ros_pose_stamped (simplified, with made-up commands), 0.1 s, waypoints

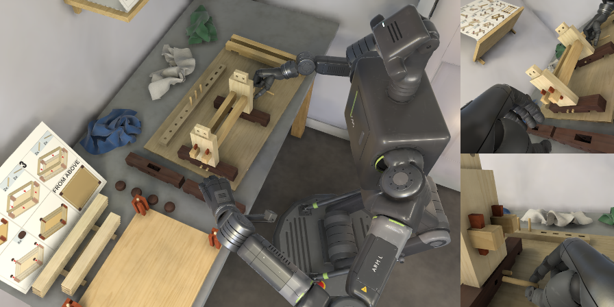R 339 -380 40, 51 47 -72, 82 -52 24, 0, tips 16 37 124, 17 55 126, 6 45 63, -10 43 56, -22 42 51. L 471 131 192, 23 -38 -90, -18 89 -42, 26, tips 15 -27 125, 21 -68 126, 4 -67 125, -12 -68 121, -27 -70 109. Base. Camera 412 679 1223, 2 -55 -83, -100 2 -3
right_pose: {position: {x: 0.3390, y: -0.3801, z: 0.0399}, orientation: {x: -0.790, y: -0.486, z: -0.367, w: 0.073}}
right_gripper: {position: 0.0000}
right_thumb: {thumb_x: 0.0161, thumb_y: 0.0368, thumb_z: 0.1245}
right_index: {index_x: 0.0168, index_y: 0.0550, index_z: 0.1260}
right_middle: {middle_x: 0.0065, middle_y: 0.0448, middle_z: 0.0631}
right_ring: {ring_x: -0.0103, ring_y: 0.0430, ring_z: 0.0556}
right_little: {little_x: -0.0221, little_y: 0.0417, little_z: 0.0509}
left_pose: {position: {x: 0.4708, y: 0.1308, z: 0.1917}, orientation: {x: -0.112, y: 0.967, z: -0.206, w: 0.095}}
left_gripper: {position: 0.0259}
left_thumb: {thumb_x: 0.0149, thumb_y: -0.0266, thumb_z: 0.1245}
left_index: {index_x: 0.0214, index_y: -0.0675, index_z: 0.1256}
left_middle: {middle_x: 0.0039, middle_y: -0.0673, middle_z: 0.1253}
left_ring: {ring_x: -0.0122, ring_y: -0.0676, ring_z: 0.1214}
left_little: {little_x: -0.0271, little_y: -0.0697, little_z: 0.1094}
base: {forward: 0.0000, left: 0.0000, turn_left: 0.000}

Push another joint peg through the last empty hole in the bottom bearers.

right_pose: {position: {x: 0.3408, y: -0.3745, z: 0.0340}, orientation: {x: -0.790, y: -0.488, z: -0.365, w: 0.070}}
right_thumb: {thumb_x: 0.0177, thumb_y: 0.0462, thumb_z: 0.1212}
right_index: {index_x: 0.0171, index_y: 0.0459, index_z: 0.1229}
right_ring: {ring_x: -0.0107, ring_y: 0.0425, ring_z: 0.0561}
right_little: {little_x: -0.0215, little_y: 0.0419, little_z: 0.0516}
left_pose: {position: {x: 0.4705, y: 0.1301, z: 0.1923}, orientation: {x: -0.115, y: 0.967, z: -0.205, w: 0.098}}
left_thumb: {thumb_x: 0.0148, thumb_y: -0.0267, thumb_z: 0.1245}
left_middle: {middle_x: 0.0036, middle_y: -0.0683, middle_z: 0.1252}
left_ring: {ring_x: -0.0121, ring_y: -0.0680, ring_z: 0.1214}
left_little: {little_x: -0.0280, little_y: -0.0692, little_z: 0.1095}
base: {forward: -0.0002, left: -0.0005, turn_left: 0.000}
